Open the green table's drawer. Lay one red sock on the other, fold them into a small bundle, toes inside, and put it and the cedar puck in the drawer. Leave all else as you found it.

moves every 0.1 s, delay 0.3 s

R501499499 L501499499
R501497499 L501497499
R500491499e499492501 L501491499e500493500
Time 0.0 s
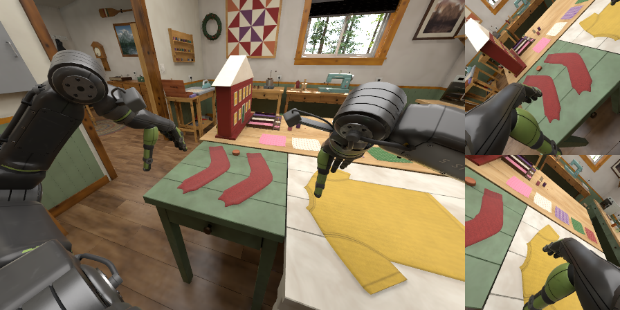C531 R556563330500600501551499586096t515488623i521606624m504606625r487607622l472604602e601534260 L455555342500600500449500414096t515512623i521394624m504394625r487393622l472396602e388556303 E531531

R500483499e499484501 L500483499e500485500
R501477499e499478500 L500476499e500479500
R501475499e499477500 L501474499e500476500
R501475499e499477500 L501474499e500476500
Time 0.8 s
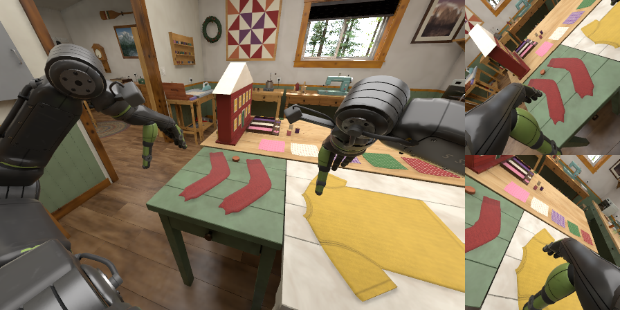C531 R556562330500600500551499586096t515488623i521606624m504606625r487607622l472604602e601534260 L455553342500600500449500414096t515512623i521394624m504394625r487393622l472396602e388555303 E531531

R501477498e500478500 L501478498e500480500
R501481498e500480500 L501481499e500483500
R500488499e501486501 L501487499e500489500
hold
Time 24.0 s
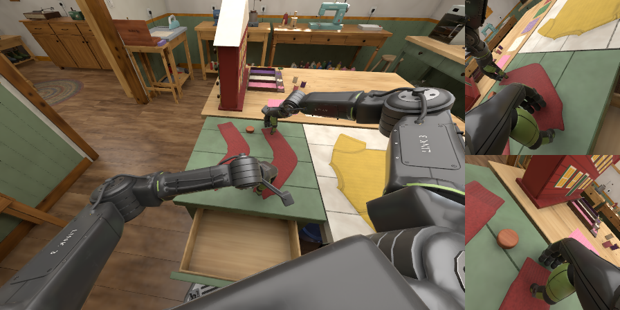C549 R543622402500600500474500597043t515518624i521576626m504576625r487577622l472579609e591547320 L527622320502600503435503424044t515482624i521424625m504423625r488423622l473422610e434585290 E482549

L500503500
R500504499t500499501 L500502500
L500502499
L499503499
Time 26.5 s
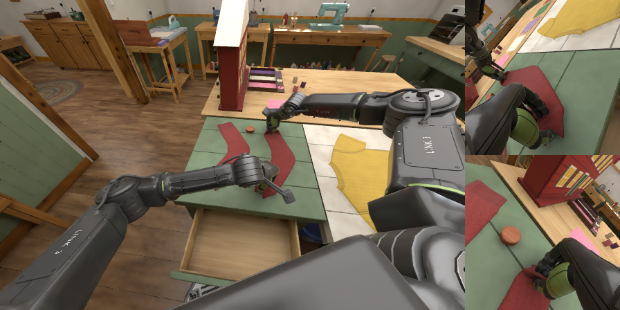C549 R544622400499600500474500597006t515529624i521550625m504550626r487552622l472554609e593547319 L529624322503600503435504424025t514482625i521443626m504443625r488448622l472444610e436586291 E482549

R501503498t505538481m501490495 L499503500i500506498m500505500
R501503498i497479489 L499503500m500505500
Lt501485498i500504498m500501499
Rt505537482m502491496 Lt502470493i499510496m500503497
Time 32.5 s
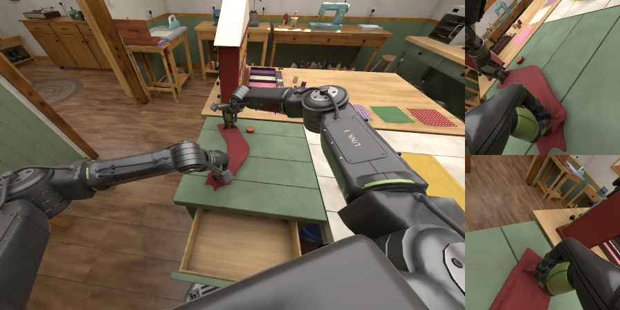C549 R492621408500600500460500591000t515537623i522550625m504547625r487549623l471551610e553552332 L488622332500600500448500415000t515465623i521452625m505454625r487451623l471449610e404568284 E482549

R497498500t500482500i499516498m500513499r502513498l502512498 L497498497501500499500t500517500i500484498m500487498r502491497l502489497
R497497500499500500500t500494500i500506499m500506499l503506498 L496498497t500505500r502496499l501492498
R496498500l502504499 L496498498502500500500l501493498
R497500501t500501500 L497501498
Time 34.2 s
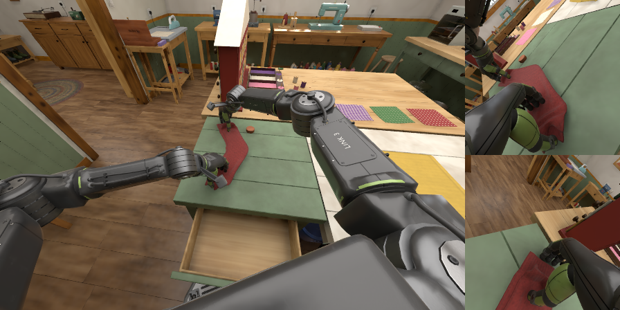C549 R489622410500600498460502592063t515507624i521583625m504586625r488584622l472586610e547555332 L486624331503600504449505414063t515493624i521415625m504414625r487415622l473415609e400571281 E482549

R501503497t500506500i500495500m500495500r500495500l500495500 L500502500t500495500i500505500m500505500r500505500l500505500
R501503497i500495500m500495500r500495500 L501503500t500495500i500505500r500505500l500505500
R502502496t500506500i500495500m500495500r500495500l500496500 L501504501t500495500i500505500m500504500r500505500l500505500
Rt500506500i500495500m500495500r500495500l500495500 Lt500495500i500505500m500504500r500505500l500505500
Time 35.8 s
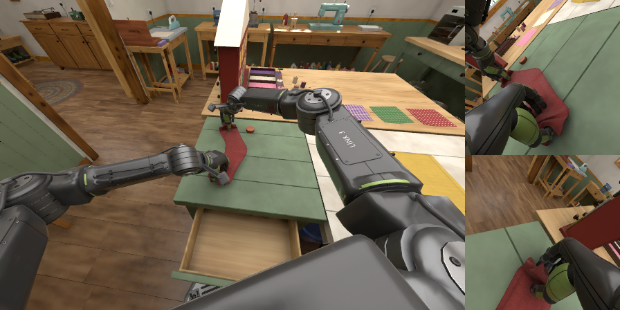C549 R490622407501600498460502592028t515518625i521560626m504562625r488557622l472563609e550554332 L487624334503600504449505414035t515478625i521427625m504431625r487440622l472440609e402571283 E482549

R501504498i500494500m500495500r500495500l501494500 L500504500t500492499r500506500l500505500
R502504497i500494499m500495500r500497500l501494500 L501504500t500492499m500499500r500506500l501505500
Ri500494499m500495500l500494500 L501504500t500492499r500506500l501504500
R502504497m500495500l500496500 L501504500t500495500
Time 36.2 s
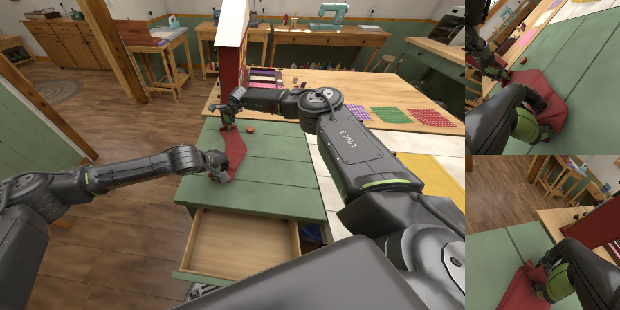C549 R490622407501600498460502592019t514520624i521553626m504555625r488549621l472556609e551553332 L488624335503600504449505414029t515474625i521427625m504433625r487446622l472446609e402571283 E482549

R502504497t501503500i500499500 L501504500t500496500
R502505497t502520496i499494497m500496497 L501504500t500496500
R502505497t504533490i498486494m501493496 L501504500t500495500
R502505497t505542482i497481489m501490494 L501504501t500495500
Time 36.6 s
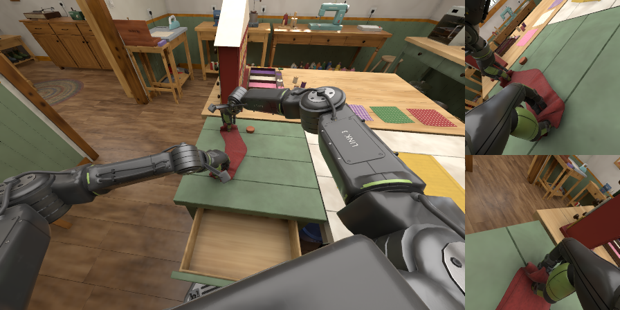C549 R491622406501600498460502592010t514522624i521546624m504549626r488547622l472549609e552553332 L488624335503600504449505414020t515466624i521428625m504434624r487453622l473451609e403571283 E482549

R502505498t505537484i497481490 L501505501t500495500
R502505498t505537483 L501505501t500494500
Rm499490495 Lt500493499
R502505498t505538483m499489495 Lt500492499
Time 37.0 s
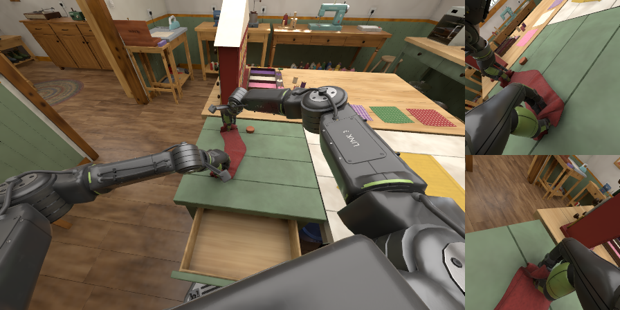C549 R491622405501600498460502592001t515531623i521546624m506547624r488547621l472549609e553552333 L488624336503600504449505414016t515462625i521428625m504434625r487453622l473451609e403571284 E482549

L500505500i500499500r500495500l499497500
Rt505538482 Lt502485494i500507499m500503500r500482499l500482500
Rt505539481 Lt504472485i500515497m500507498l500483500
L500504499t505466478i499520494m500509497r500489500
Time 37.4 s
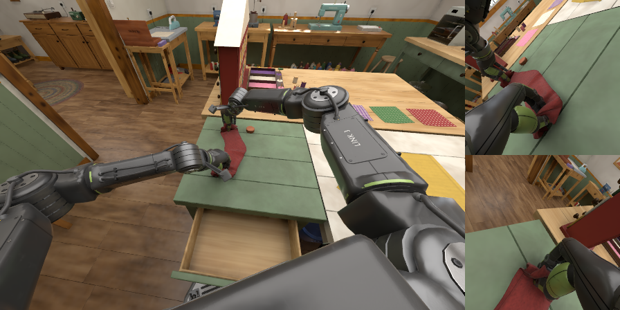C549 R491622405500600498460502592000t515531624i521546624m503546625r488547621l472549609e553552332 L489624336503600504449505414010t515456625i521428625m504434624r487452622l473450609e404571284 E482549

Lt505470481
hold
Lt505472482i500518495
hold
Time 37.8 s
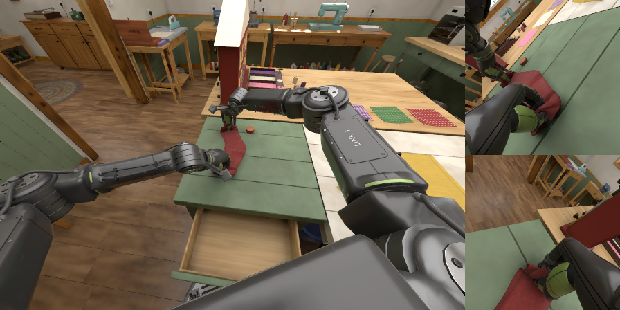C549 R491622405500600498460502592000t515531624i521546624m503546625r488547621l472549609e553552332 L489624337503600505449506414001t515448622i521430625m504434624r487436622l473434609e404571284 E482549

hold
hold
hold
L500505498
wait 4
R501506499
hold
hold
R502496497 L502496501
R503486496 L503486504
R503476496t505538482 L506477507499501501500
R503469495501500500500 L506471507
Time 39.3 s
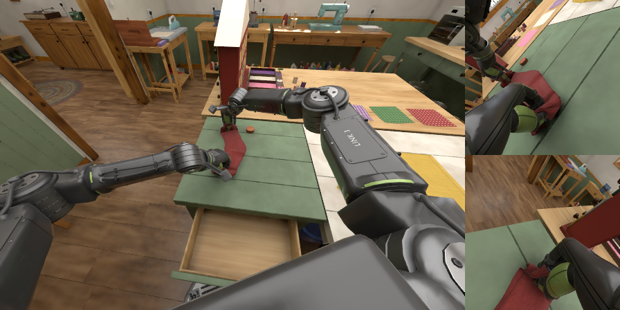C549 R491622405500600498460502592000t515532624i521546624m503546625r488547621l472549609e553552332 L489624337503600505449506414001t516448622i521431625m504434624r487436622l473434609e404571284 E482549

R502471495 L505473505499500501500
R502476496 L504479504
R500487497 L502488503
hold
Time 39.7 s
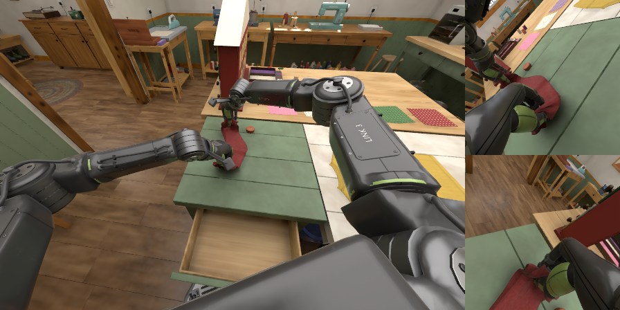C549 R492612403501600499460502592000t515532624i521547625m503546625r488547621l472549609e557547331 L491615339502600503448504415001t516448622i521431625m504434625r487436622l473434609e406566286 E482549

R499499499t505538481
hold
hold
hold
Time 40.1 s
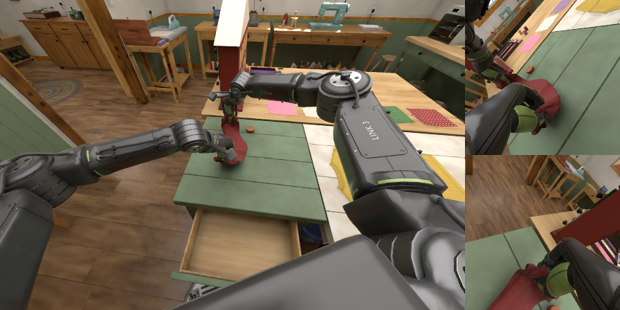C549 R493608402501600498460502592000t515533624i522547625m503546625r488547621l472549609e558544331 L492611341501600502448503414001t516448622i521431625m504434625r487436622l473434609e408563287 E482549

hold
L504492510503496499500
L510485522505491498500
L514480530507487498500e523492512
L514481533508486498500e526493512
L511489535509485497500e525498510
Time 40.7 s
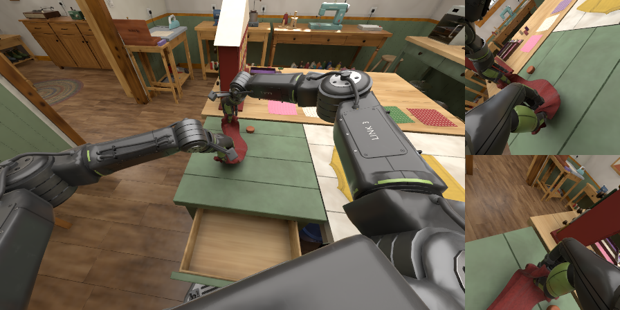C549 R493608402501600498460502592000t515533624i522547625m503546625r488547621l472549609e559544331 L493609344502600505452506413001t516448622i521431625m504434625r487436622l473434609e411562289 E482549

L508498536509485497500
L504510537509485497500
L501518536509485497500
L498523533508487498500m501511496
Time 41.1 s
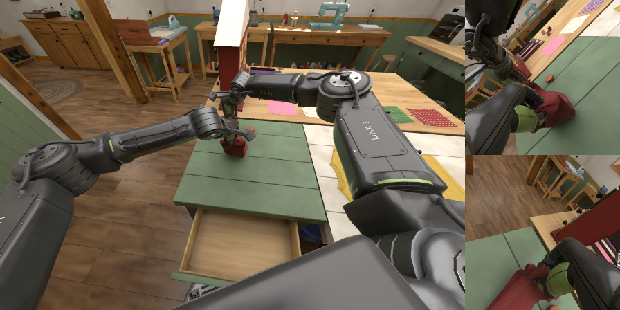C549 R493608402501600498460502592000t515533624i522547625m503546625r488547621l472549609e558544331 L498603360503598517472517406001t515448622i522431625m504433625r487436622l473434609e422561294 E482549

L498525530507489498500
L499523523504493499500
L499520515
L499512507
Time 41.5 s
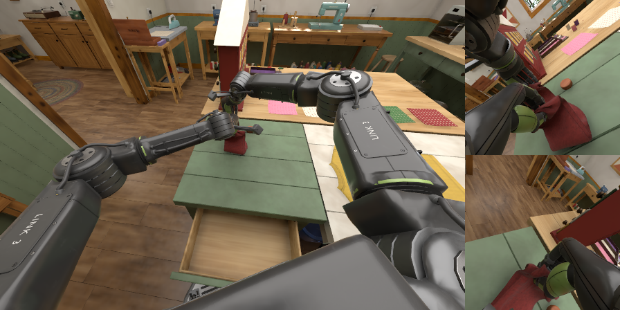C549 R493608402501600498460502592000t515533624i522547625m503546625r488547621l472549609e558543331 L499610376502596529492529405001t515448621i522431625m504433625r487436622l473434609e432569295 E482549

hold
hold
hold
hold
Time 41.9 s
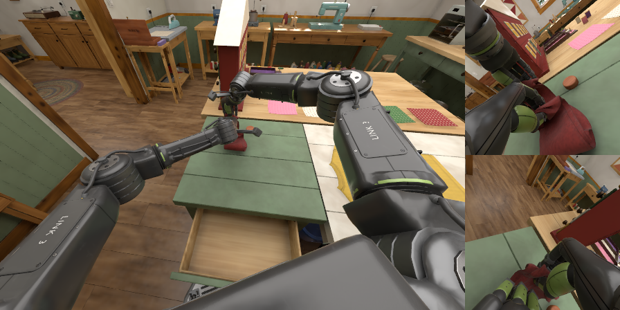C549 R492608402501600498460502592000t515533624i522547625m503546625r488547621l472549609e558543331 L499618382501595531496531405001t515448621i522431625m504433625r487436622l473434609e436572295 E482549

Lm500511496
Lt504481488i499514496m500507497r500497500l500498500
Lt502508500i499502499m500497499r500490500l500490501
Lt501533503i499490500m500488500r501489500l500484500
Lt500540503i499486501m500485501r501488500l500486499
Lt500534502i500487501r500490500l500491499
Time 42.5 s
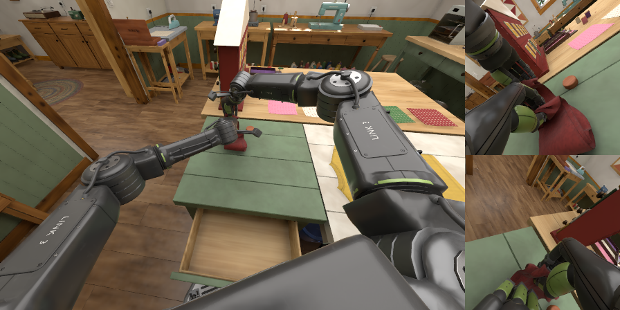C549 R492608402501600498460502592000t515533624i522547625m503546625r488547621l472549609e558543331 L499618382501595531495531405002t514448621i522431625m504432625r487434622l473432609e436572295 E482549

Lt500515500i500495500m500495500
Lt500504500
hold
hold
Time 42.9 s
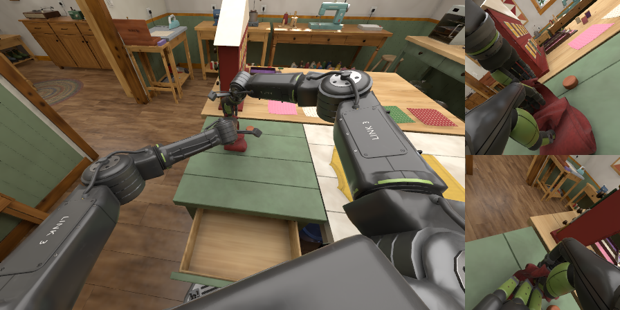C549 R492608402501600498460502592000t515533624i522547625m503546625r488547621l472549609e558543331 L499618382501595531496531405056t515489624i521418625m504418626r488418622l472415609e436572295 E482549

L499498498
L498491492
L496480484e485489500
L492473475500501500500
L487471469498503500500
L477476464495507501500
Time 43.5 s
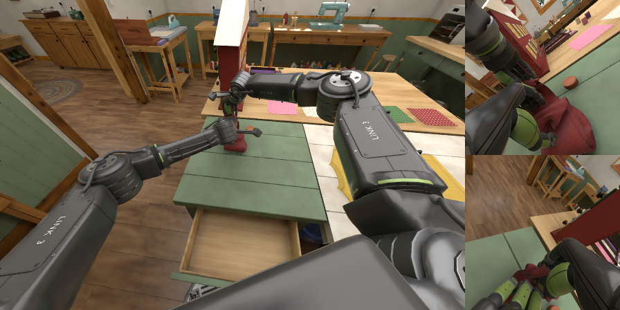C549 R492608402501600498460502592000t515533624i522547625m503546625r488547621l472549609e558543330 L498616379501595531496531405056t515489625i521418625m504417625r487417622l472415609e435571295 E482549

L466481463493512502500e450484486
L455486471492514503500e447482481
R500498498 L449490486491515503500e452483478
R504494490502503500500 L445492499490515503500
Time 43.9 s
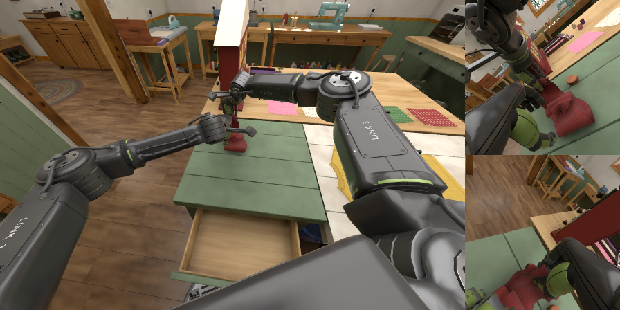C549 R492608402501600498460502592000t515533624i522547625m503546625r488547621l472549609e558543331 L489604364503597526486526404056t515489625i521418625m504417625r487417622l472415609e416564291 E482549

R509489478505508501500 L443494508491514502500
R513485467507512501500 L442494511492514502500
R515483462508514501500 L445495510492514502500
R513489461508515501500 L453495509493512502500
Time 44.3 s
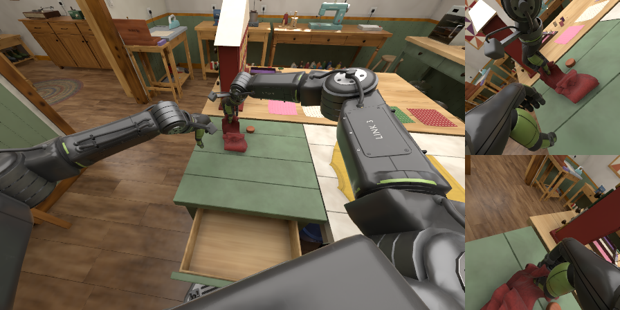C549 R494607400501600500463500593000t515533624i522547625m503546625r488547621l472549609e560542330 L469602361502599514467514406056t515489625i521418625m504417625r487417622l472415609e402559284 E482549

R510500463508515502500 L464497507495509501500
R506512466507515502500 L478498504497506501500
R503520469507513501500 L491499501
R501523474505509500500
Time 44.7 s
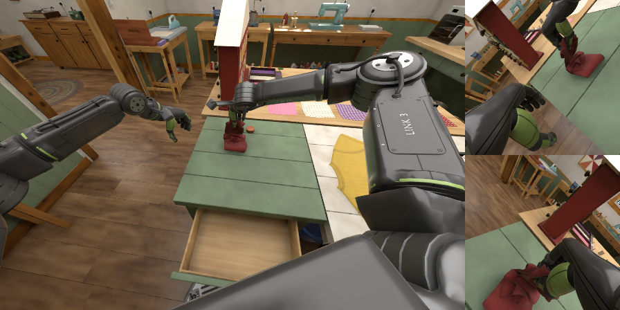C549 R500602385500599513483488598000t515533624i522547625m503546625r488547621l472549609e572534327 L447600366501600503451503413056t515489625i521418625m504417625r487417622l472415609e395557280 E482549

R501521480
R500514487
hold
hold
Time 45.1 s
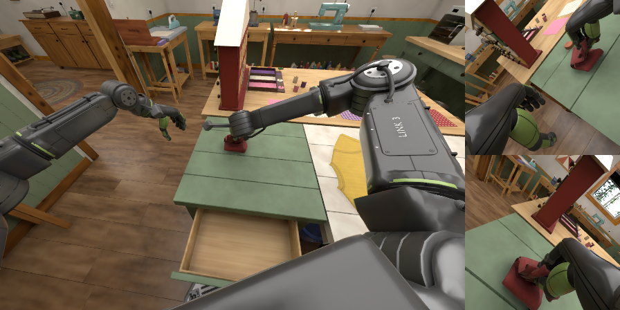C549 R501611372500598521499479598000t515533624i522547625m503546625r488547621l472549609e571538328 L443600367501600501448501414056t515489625i521418625m504417625r487417622l472415609e395557279 E482549

hold
hold
R500499499500500501500
Re499497500
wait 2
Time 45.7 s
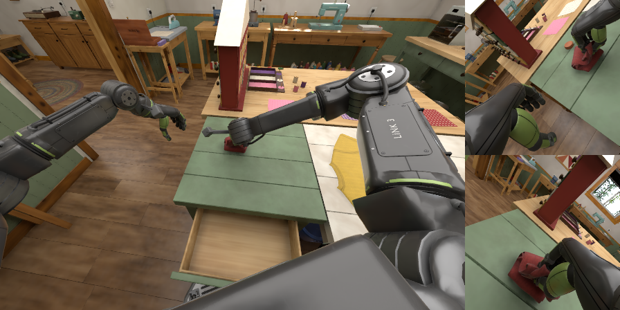C549 R501613371501598521499479598000t515533624i522547625m503546625r488547621l472549609e571539328 L443600367501600501448501414056t515489625i521418625m504417625r487417622l472415609e395557279 E482549

hold
hold
hold
hold
hold
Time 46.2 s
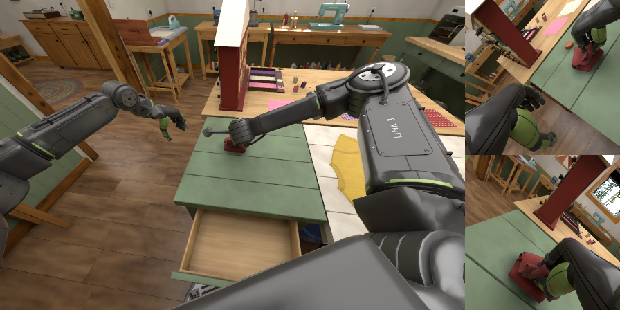C549 R501613371500598521499479598000t515533624i522547625m503546625r488547621l472549609e571539328 L443600367501600501448501414056t515489625i521418625m504417625r487417622l472415609e395557279 E482549

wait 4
R500497499 Lt500502500i500498500m500498500r500497500l500498500
R500496499t504529488i498488494m501498498r499507502l498506502 Lt500514500i500486500m500486500r500486500l500488497
R500495499t501500500i500517503m499522503r498527504l495523503 Lt500523499i500479500m500477500r500479500l500481493
R500495499t500471502i500539503m499543502r499543501l499538499
R500495499t501464501i501540500m501540500r499538498l500536496 Lr500491499
R500495499t500466500i500528498r502523497l504524494 Li500497499r500495499
R500492499500499500500t500485498i500515497m502513497r502510498l502512496 Lt500501500r500497500
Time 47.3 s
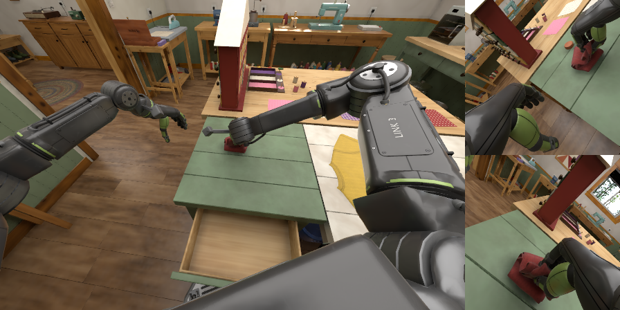C549 R501612371500598521499479598002t514535623i520552626m503552626r486557624l470558612e571538328 L443600367501600501448501414083t515502625i521404626m504404626r487404622l472403606e395557279 E482549

R501487500499498499500t500495499m501507499l502506498
R502476503497495499500
R505468509495491500500 L499499500500499500500
R514477523493489500500 L494499506500491500500
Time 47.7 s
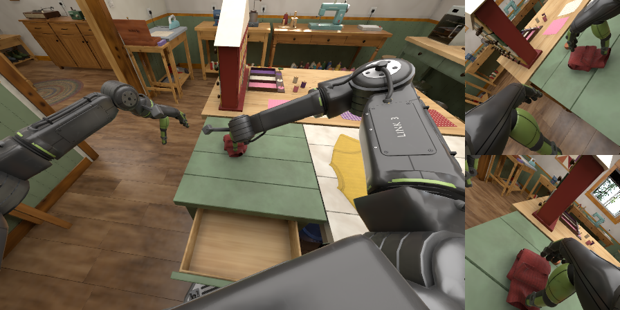C549 R501610371500598521498479598081t515498624i521594626m504594625r487596622l471596607e572536327 L443600367501600501448501414096t515512623i521396625m504394625r487393622l472396602e395557279 E482549

R523494537492488499500 L488499512500481500500
R527504546493488499500 L485500516500477500500e505490505
R527508547494488499500 L485500516500477500500e507491506
R525511543494489499500 L484499515500476501500
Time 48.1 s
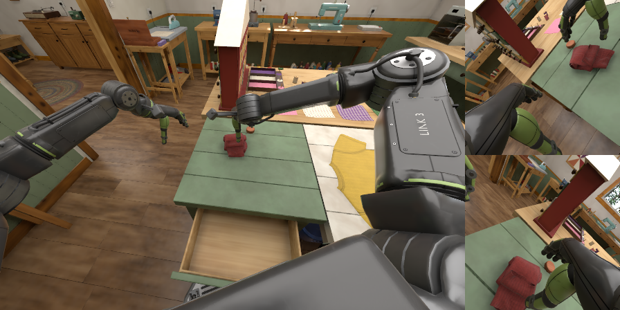C549 R504601376499599514487486598084t515497624i521596625m504596625r488597622l472596607e578532324 L442601368501600501453501412096t515512623i521396625m504394625r487393622l472396602e395557280 E482549

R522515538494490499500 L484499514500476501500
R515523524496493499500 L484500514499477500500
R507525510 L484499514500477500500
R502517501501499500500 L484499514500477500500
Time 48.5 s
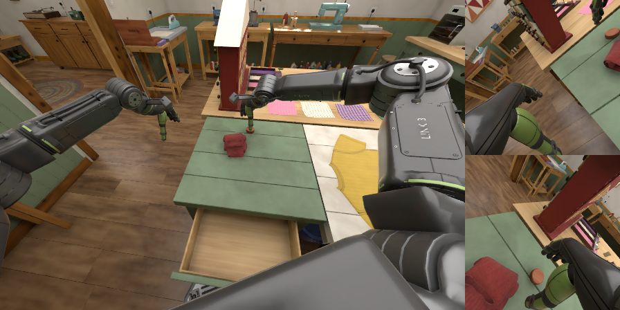C549 R516605398499600502469498595084t515497624i521596625m504596625r488597622l472596607e579538325 L434601376500600500490500400096t515512623i521396625m504394625r487393622l472396602e399553283 E482549

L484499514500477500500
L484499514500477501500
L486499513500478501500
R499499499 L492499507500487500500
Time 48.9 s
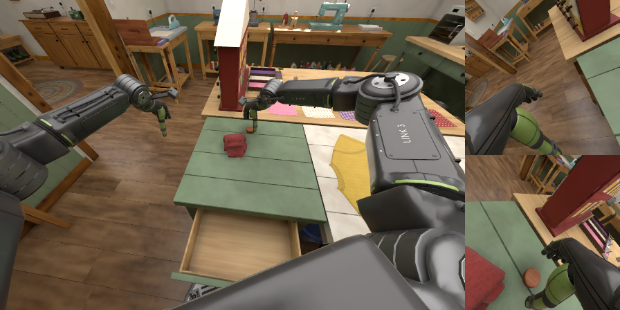C549 R519614402499600499464500593084t515497624i521596625m504596625r488597622l472596607e578543326 L428601382501600500524500403096t515512623i521396625m504394625r487393622l472396602e406552287 E482549

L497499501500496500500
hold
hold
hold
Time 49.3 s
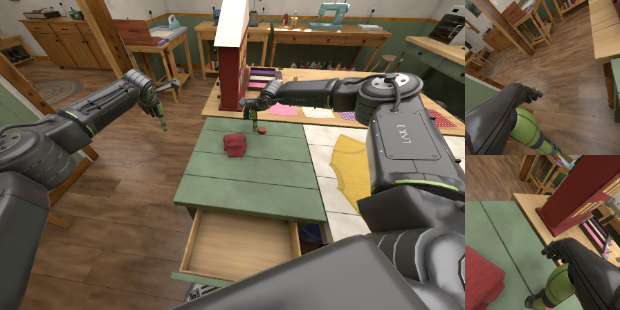C549 R519614402499600500464500593084t515497624i521596625m504596625r488597622l472596607e578543326 L423601387500600500547500412096t515512623i521396625m504394625r487393622l472396602e413552291 E482549

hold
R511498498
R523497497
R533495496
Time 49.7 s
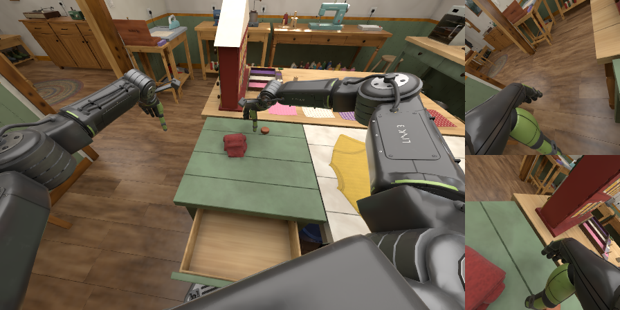C549 R519614402499600500464500593084t515497624i521596625m504596625r488597622l472596607e578543326 L423601387500600500547500412096t515512623i521396625m504394625r487393622l472396602e413552291 E482549

R536495495500500499500 L500499498
R532498496
R522501496
R511501497
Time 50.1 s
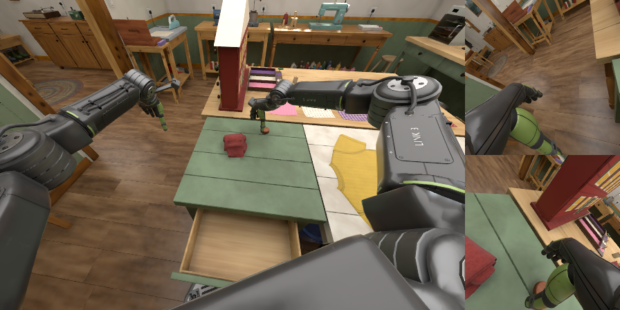C549 R532613401500600500465500593084t515497624i521596625m504596625r488597622l472596607e587543322 L423601387500600500547500412096t515512623i521396625m504394625r487393622l472396602e413552291 E482549

R503500499
R499499499
hold
R499499498t500507500i500493500m500494500r500495500l500494502
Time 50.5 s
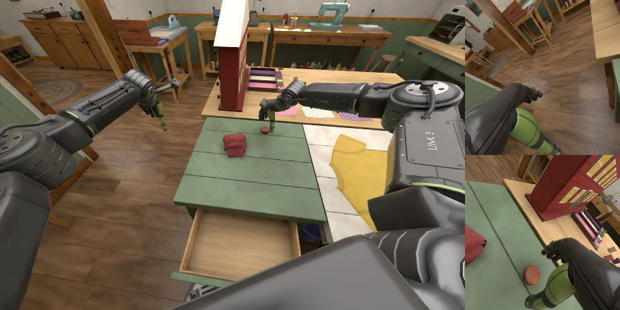C549 R538613401500600500464500593084t515497624i521596625m504596625r488597622l472596607e591544319 L423601387500600500547500412096t515512623i521396625m504394625r487393622l472396602e412552291 E482549

R499507499t500513500i500487500m500488500r500489500l500488503
R499516500501500500500t500513500i500488500m500488500r500489500l500487502
R499520500t500512500i500488500m500488500r500489500l500491499
R499518500t500511500i500488500m500488500r500489500
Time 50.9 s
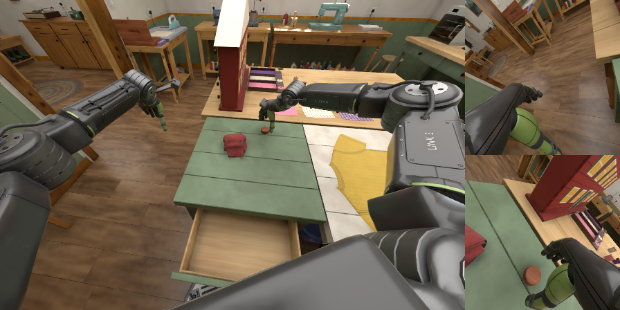C549 R538614401500600500464500593077t515501624i521592625m504593625r488594622l473591609e591544320 L423601387500600500547500412096t515512623i521396625m504394625r487393622l472396602e413552291 E482549

R499510499t500510500i500488500m500488500r500488500l499493499
Rt500510500i500493500m500489500r500488500l499495500
Rt500508500i500495500m500494500r500494500l500494500
Rt500499500i500499500m500500499r500494500l500495500
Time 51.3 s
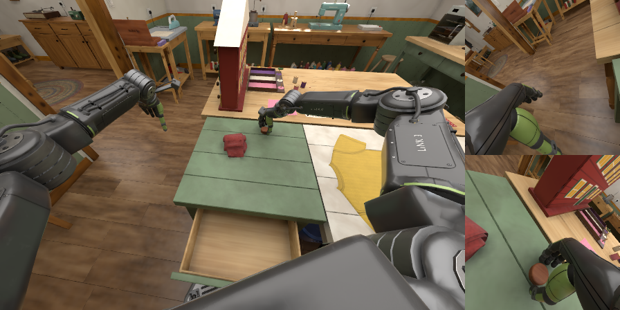C549 R537622401500600500464500593045t515517624i521575625m504577626r488579622l473578609e589547321 L423601387500600500547500412096t515512623i521396625m504394625r487393622l472396602e413552291 E482549

Rt500503499i500496499m500499499
Rt500508498i500495499m500498499
Rt501511498i500495499
Rt501512498i500493499m500495499r500498500l500497500
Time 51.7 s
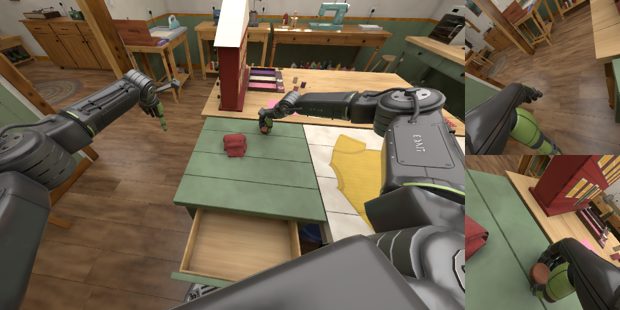C549 R538622401500600500464500593038t515519625i521571625m504572625r488568622l472570609e589548321 L423601387500600500547500412096t515512623i521396625m504394625r487393622l472396602e413552291 E482549

R499498497
R500493488500498500500r500498500
R502488476500495500500e516491489
R503489462500492500500e525492482
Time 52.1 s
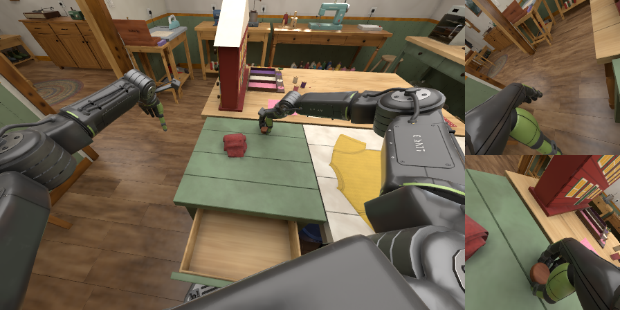C549 R537622401500600500464500593035t515521624i521571626m504571625r488566622l472567609e590548321 L423601387500600500547500412096t515512623i521396625m504394625r487393622l472396602e413552291 E482549

R503495451500490500500e530498477
R502498447500489500500e530500475 Le504496501
R500499446499488500500
R494498448499488500500
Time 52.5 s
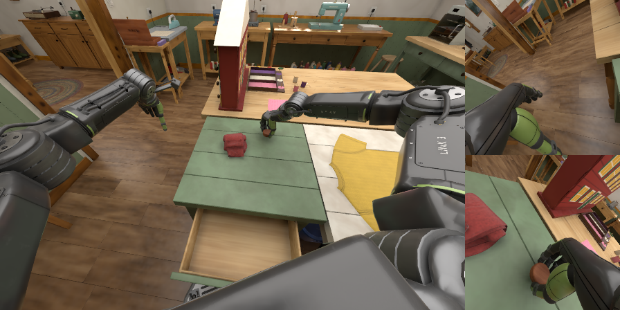C549 R539619390500600501456500590035t515520624i521570626m504571625r488565622l472567609e597544316 L423601387500600500547500412096t515512623i521396625m504394625r487393622l472396602e413552291 E482549

R487499449499488500500
R477498452500487500500
R471499456500487500500
R466499459499488500500
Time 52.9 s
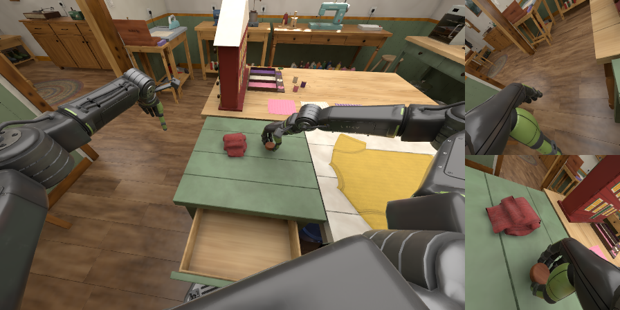C549 R537619365500600501440500580035t515520624i521570626m504571625r488564622l472567609e610546303 L423601387500600500547500412096t515512623i521396625m504394625r487393622l472396602e412550291 E482549

R463499462499489500500e488494514
R461499463499489500500
R461499463500489500500
R461500463500489500500
